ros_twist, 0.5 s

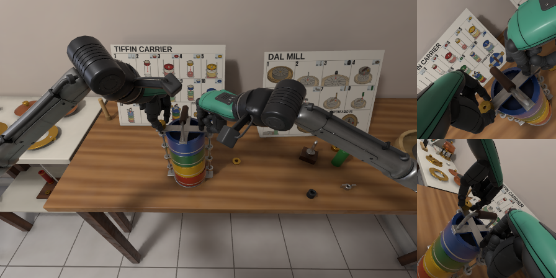R 472 11 212, 25 26 -93, 66 66 36, 0, tips 21 44 80, 17 51 125, 6 44 74, -10 40 66, -22 38 60. L 476 113 221, 1 -1 -100, -97 26 -1, 6, tips 15 -34 123, 17 -66 125, 7 -45 70, -9 -41 63, -21 -39 57. Base. Head 0 42. Camera 110 -1 543, 70 0 -72, 0 -100 0

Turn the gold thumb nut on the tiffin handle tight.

right_twist: {linear: {x: 0.000, y: 0.000, z: 0.000}, angular: {x: 0.00, y: 0.00, z: 0.00}}
right_gripper: {position: 0.000}
right_thumb: {thumb_x: 0.000, thumb_y: 0.000, thumb_z: 0.000}
right_index: {index_x: 0.000, index_y: 0.000, index_z: 0.000}
right_middle: {middle_x: 0.000, middle_y: 0.000, middle_z: 0.000}
right_ring: {ring_x: 0.000, ring_y: 0.000, ring_z: 0.000}
right_little: {little_x: 0.000, little_y: 0.000, little_z: 0.000}
left_twist: {linear: {x: 0.000, y: 0.000, z: 0.000}, angular: {x: 0.00, y: 0.00, z: 0.00}}
left_gripper: {position: 0.000}
left_thumb: {thumb_x: -0.011, thumb_y: -0.010, thumb_z: 0.000}
left_index: {index_x: 0.011, index_y: 0.006, index_z: 0.000}
left_middle: {middle_x: 0.000, middle_y: 0.000, middle_z: 0.000}
left_ring: {ring_x: 0.000, ring_y: 0.000, ring_z: 0.000}
left_little: {little_x: 0.000, little_y: 0.000, little_z: 0.000}
cmd_vel: {linear: {x: 0.000, y: 0.000}, angular: {z: 0.000}}
head: {pan: 0.00, tilt: 0.00}
